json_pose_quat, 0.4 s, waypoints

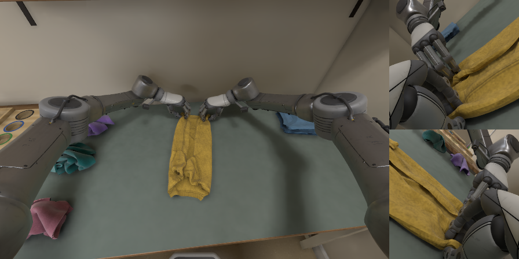R 734 -64 797, 7 25 -97, 0 97 25, 11, tips 17 41 132, 25 68 135, 7 68 135, -11 69 131. L 754 65 796, 7 -25 -97, 0 97 -25, 11, tips 17 -42 131, 25 -69 135, 7 -69 135, -12 -69 132. Base. Head 0 46. Camera 135 0 1342, 69 0 -72, 0 -100 0
{"right": {"position": [0.734, -0.064, 0.797], "rotation": [0.037, 0.006, 0.991, 0.126], "gripper": 0.011, "thumb": [0.017, 0.041, 0.132], "index": [0.025, 0.068, 0.135], "middle": [0.007, 0.068, 0.135], "ring": [-0.011, 0.069, 0.131]}, "left": {"position": [0.754, 0.065, 0.796], "rotation": [0.037, -0.005, 0.991, -0.127], "gripper": 0.011, "thumb": [0.017, -0.042, 0.131], "index": [0.025, -0.069, 0.135], "middle": [0.007, -0.069, 0.135], "ring": [-0.012, -0.069, 0.132]}, "base": [0.000, 0.000, 0.000], "head": [0.001, 0.801]}

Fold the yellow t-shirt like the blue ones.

{"right": {"position": [0.735, -0.066, 0.793], "rotation": [0.037, 0.006, 0.992, 0.125], "gripper": 0.000, "thumb": [0.018, 0.052, 0.129], "index": [0.023, 0.058, 0.132], "middle": [0.006, 0.063, 0.134], "ring": [-0.011, 0.063, 0.131]}, "left": {"position": [0.754, 0.066, 0.791], "rotation": [0.036, -0.004, 0.992, -0.125], "gripper": 0.000, "thumb": [0.019, -0.060, 0.125], "index": [0.024, -0.054, 0.131], "middle": [0.006, -0.060, 0.132], "ring": [-0.012, -0.062, 0.132]}}
